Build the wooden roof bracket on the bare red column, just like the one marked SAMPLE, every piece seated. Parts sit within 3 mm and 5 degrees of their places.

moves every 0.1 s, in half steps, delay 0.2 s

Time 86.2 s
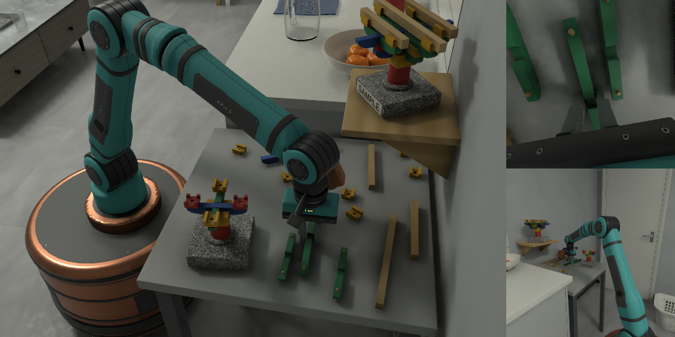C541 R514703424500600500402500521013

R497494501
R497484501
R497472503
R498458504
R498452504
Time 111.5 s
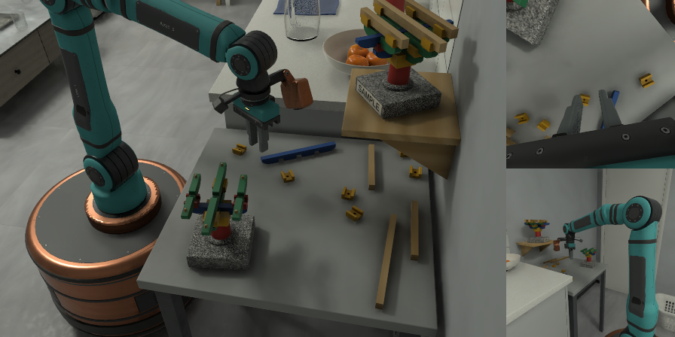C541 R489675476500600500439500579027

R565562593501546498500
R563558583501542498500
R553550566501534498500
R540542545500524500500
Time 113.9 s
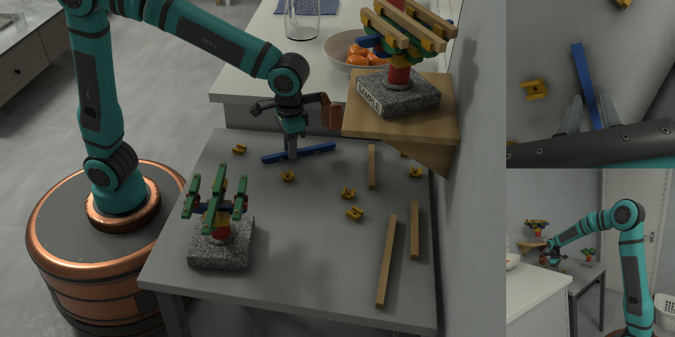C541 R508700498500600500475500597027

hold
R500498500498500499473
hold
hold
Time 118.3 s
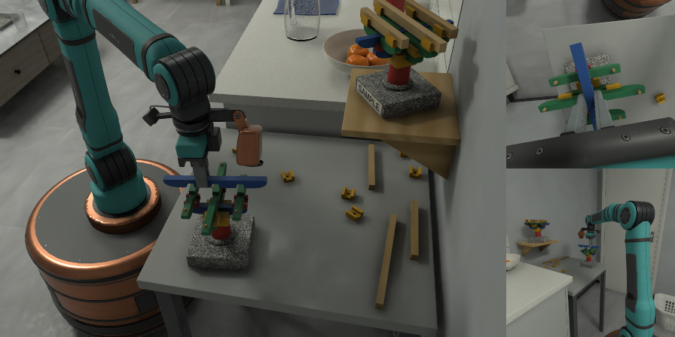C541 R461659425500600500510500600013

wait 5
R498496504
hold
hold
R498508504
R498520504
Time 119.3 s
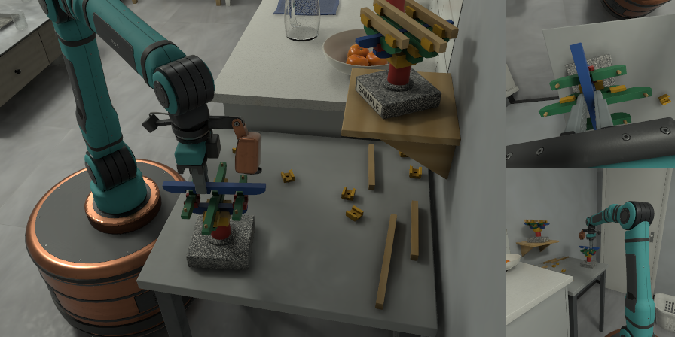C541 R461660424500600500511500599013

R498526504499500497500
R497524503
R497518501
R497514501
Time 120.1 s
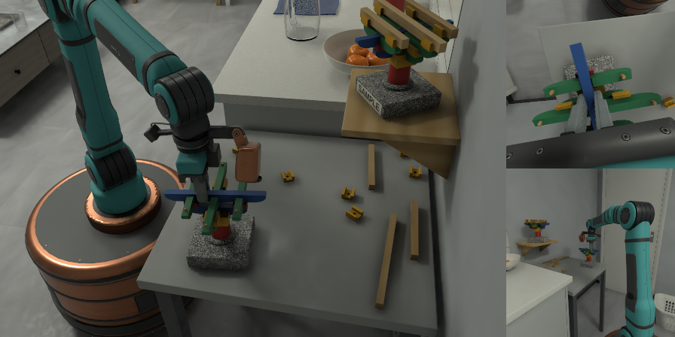C541 R460667424501600500511500599013

R497498501
hold
hold
hold
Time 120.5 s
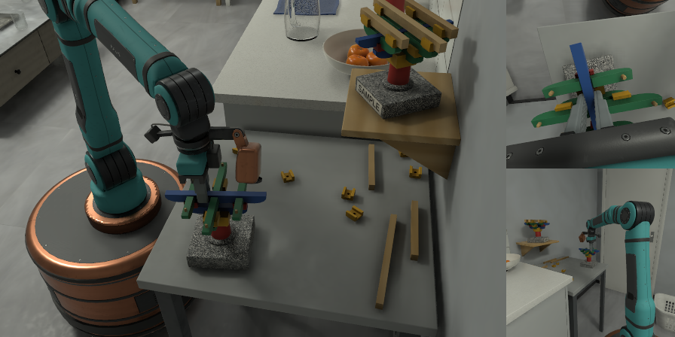C541 R460667424501600500511500599013

R498498504500500500510
hold
hold
hold
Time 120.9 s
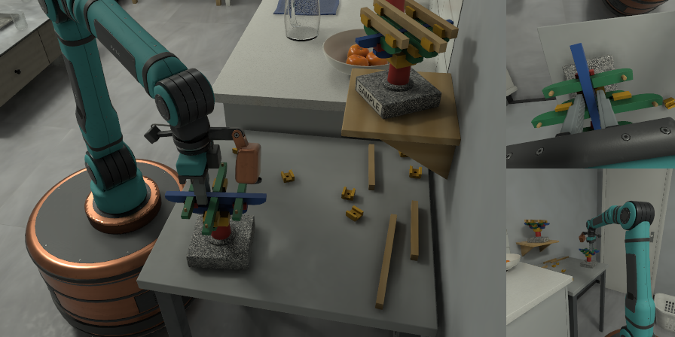C541 R460667424501600500511500599023

R499494502
R499482502
R501466503
R512458507500502496500
R530458517498502490504
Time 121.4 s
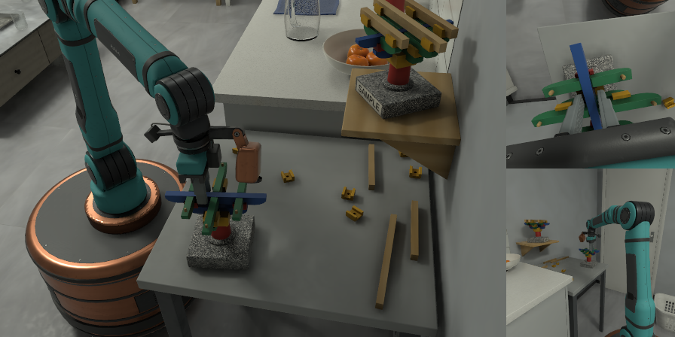C541 R461665424501600500511500599023

R558466531496504483500
R585472547493506475505
R608482559494510469500
R618494565491510464505
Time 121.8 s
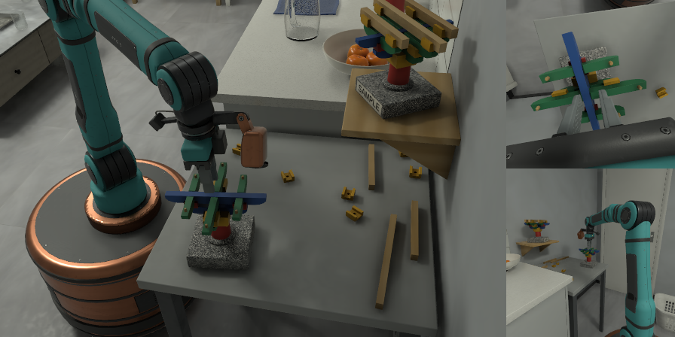C541 R468660428508600498513501599032

R617514567492512462500
R612534569493510460503
R604556568495510461500
R597570567494510463500
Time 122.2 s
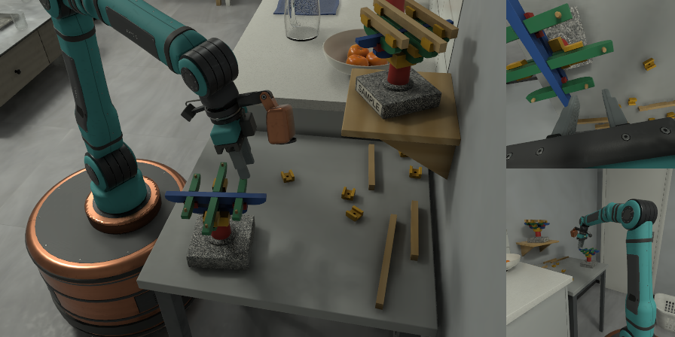C541 R487661438527596492519502598040

R591580567494512463500
R589584566493512465500
R589584566493510465500
R591584562492510466500
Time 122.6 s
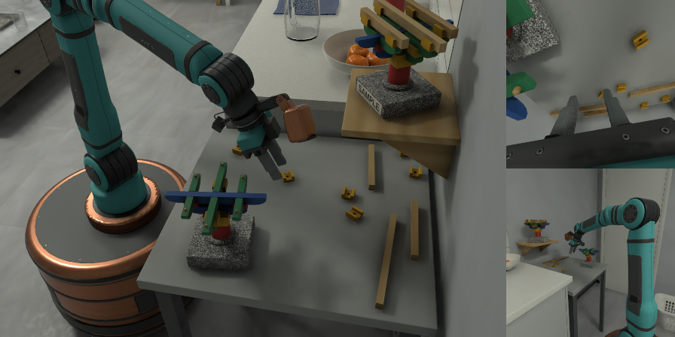C541 R502671447543589488524501597040

R590584560492510466500
R590582555492510468500
R585574547492508473500
R578562537494508478500
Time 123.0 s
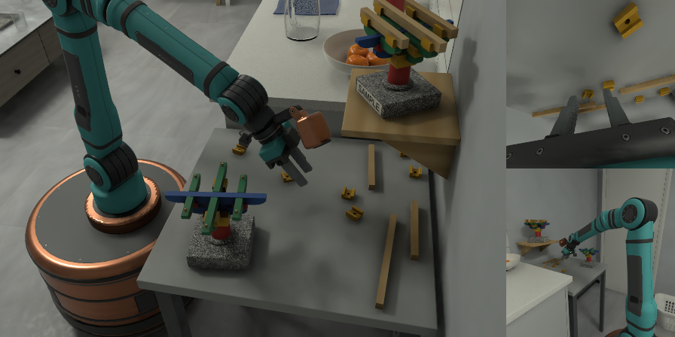C541 R517685456557580481530501595040

R562546522496506483500
R548532509
hold
R513506499
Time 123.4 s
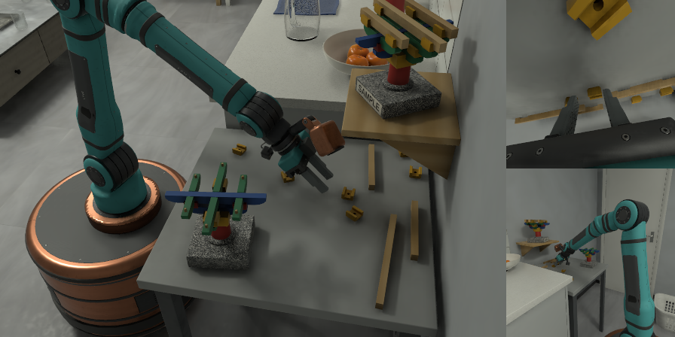C541 R530696461566571476534500594040

R504498502
hold
hold
hold
R510502498
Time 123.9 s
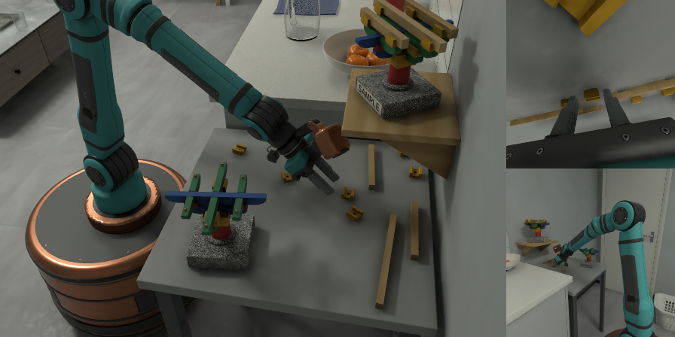C541 R532697461566571476534500594040

R523506492
R533512488498500499500
R539514486
R535510489
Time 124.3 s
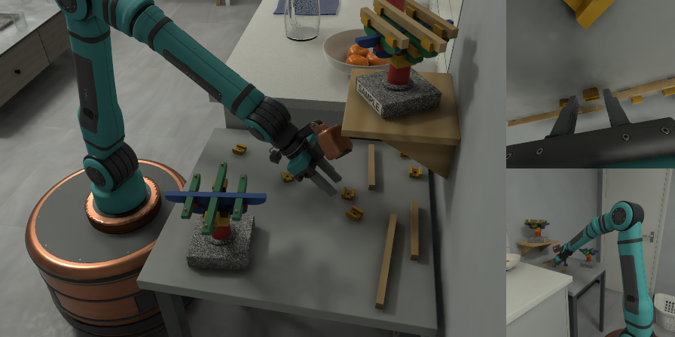C541 R534698461566571476534500594040

R530506491
R522506494
R514502497
hold
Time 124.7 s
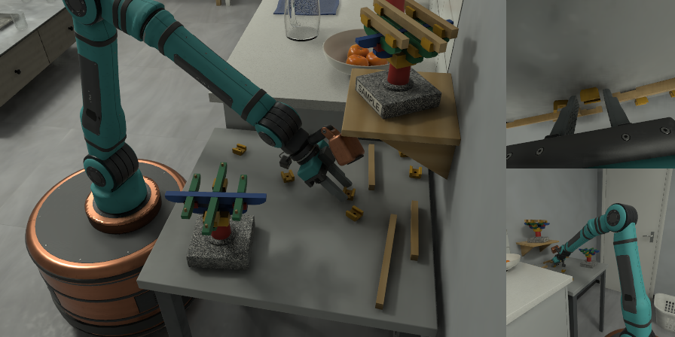C541 R540700458566571475534500594040

R502498501
hold
R499498502500500500460
hold
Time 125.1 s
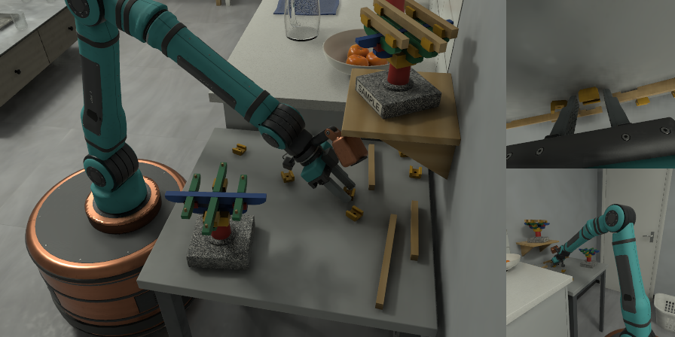C541 R541701458567570475534500594040

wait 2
R497494501
R494488504
R482482506
R469476513
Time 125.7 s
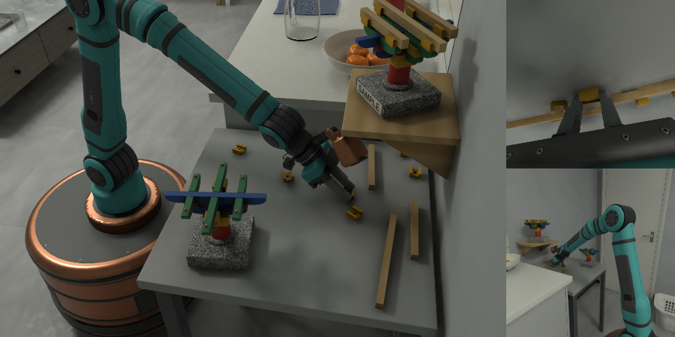C541 R541701458566571475534500594027

R464478513
R474482511
hold
R495496502
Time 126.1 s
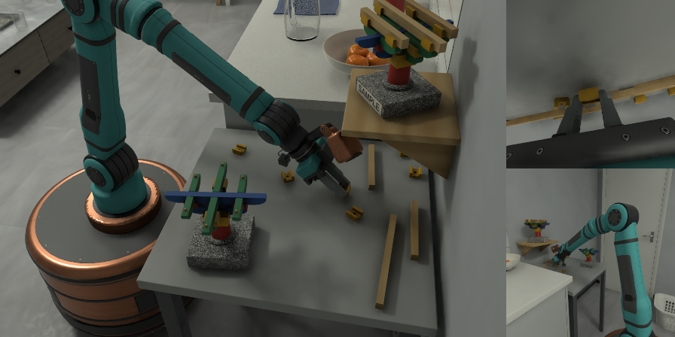C541 R538698459567570475534500594027

hold
hold
hold
R482490506
R463482506498498499500
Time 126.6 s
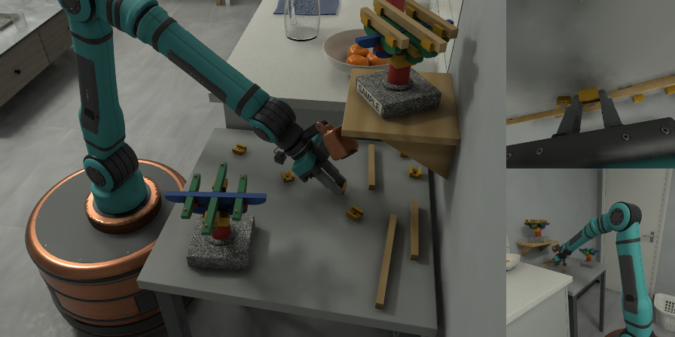C541 R536697460566571475534500594027

R435462499498496499500
R419444487498492499500
R411426473500490500500
R411410464499488502500
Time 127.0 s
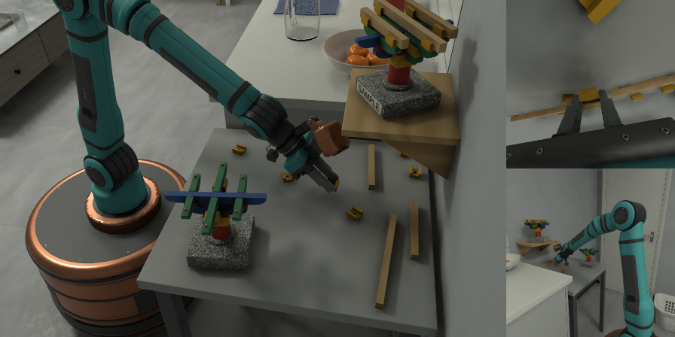C541 R530694460567570476533501594027

R415400455499488502500
R416398452499486502500
R413402448499486502500
R410404447499486502500
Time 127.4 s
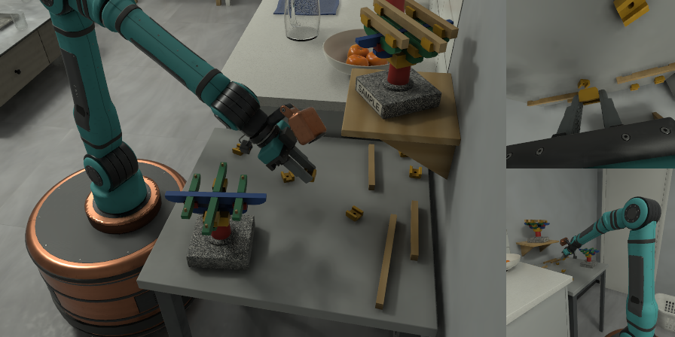C541 R514678453568571481526501597027

R404412444500486500500
R402416443500488500500
R402424445500488500500
R404432449500488500500
